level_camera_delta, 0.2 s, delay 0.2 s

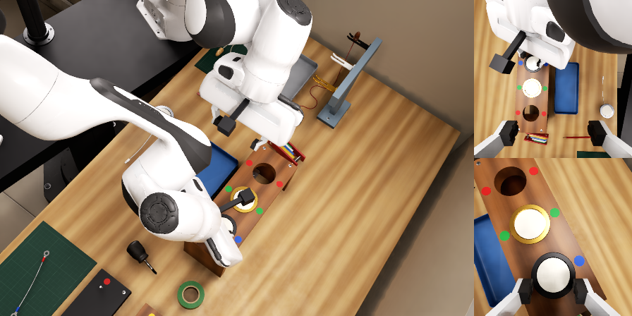R 92 1061 360, 45 86 24, 48 0 -88, 46. L 106 901 499, -24 90 -36, -84 0 55, 80. Camera 1221, 11 89 44, 99 -12 0

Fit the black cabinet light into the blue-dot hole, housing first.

R458418476503500496534 L500500500500500500500
